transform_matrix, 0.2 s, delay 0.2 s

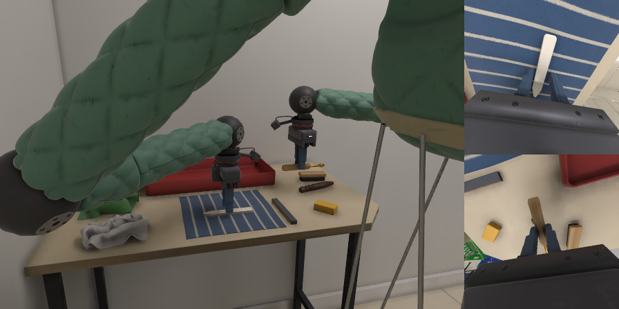R 627 -69 91, 0 0 -100, 99 -17 0, 17. L 557 212 28, 0 0 -100, -99 17 0, 32. Base. Camera -220 518 417, 89 -37 -28, -38 -92 0
right matrix: 0.169 0.986 -0.003 0.627 0.986 -0.169 -0.004 -0.069 -0.004 -0.003 -1.000 0.091; gripper: 0.017
left matrix: -0.170 -0.986 -0.004 0.557 -0.986 0.170 0.003 0.212 -0.002 0.004 -1.000 0.028; gripper: 0.032
base: 0.000 0.000 0.000

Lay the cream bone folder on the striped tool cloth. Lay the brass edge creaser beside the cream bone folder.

right matrix: 0.169 0.986 -0.003 0.626 0.986 -0.169 -0.004 -0.068 -0.004 -0.003 -1.000 0.092; gripper: 0.000
left matrix: -0.169 -0.986 -0.003 0.558 -0.986 0.169 0.003 0.242 -0.002 0.004 -1.000 0.059; gripper: 0.035
